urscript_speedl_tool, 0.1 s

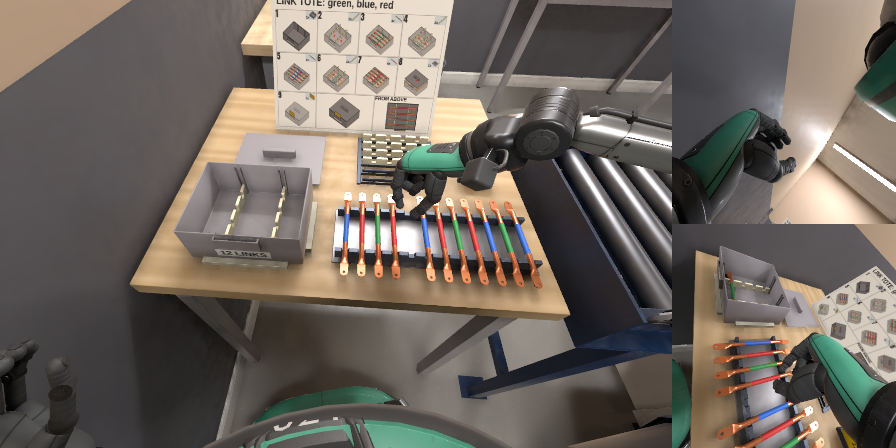R 128 372 312, -7 99 -8, -73 0 69, 5, tips 15 32 125, 16 61 126, 6 43 74, -10 40 66, -21 39 59. L -269 288 47, 33 -61 71, 89 46 -2, 21, tips 15 -29 124, 21 -64 126, 4 -65 125, -12 -65 122, -28 -67 110. Base. Head -10 49. Camera 481, 1 81 59, 100 -1 0

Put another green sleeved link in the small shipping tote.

speedl(in_tool([-0.125, -0.168, 0.020, -0.17, -0.03, -0.68]), a=5) # right
rq_move(243) # right
set_thumb([0.000, 0.000, 0.000]) # right
set_index([0.000, 0.000, 0.000]) # right
set_middle([0.000, 0.000, 0.000]) # right
set_ring([0.000, 0.000, 0.000]) # right
set_little([0.000, 0.000, 0.000]) # right
speedl(in_tool([0.000, 0.000, 0.000, 0.00, 0.00, 0.00]), a=5) # left
rq_move(200) # left
set_thumb([0.000, 0.000, 0.000]) # left
set_index([0.000, 0.000, 0.000]) # left
set_middle([0.000, 0.000, 0.000]) # left
set_ring([0.000, 0.000, 0.000]) # left
set_little([0.000, 0.000, 0.000]) # left
set_base([0.000, 0.000, 0.00])
set_head([0.00, 0.00])
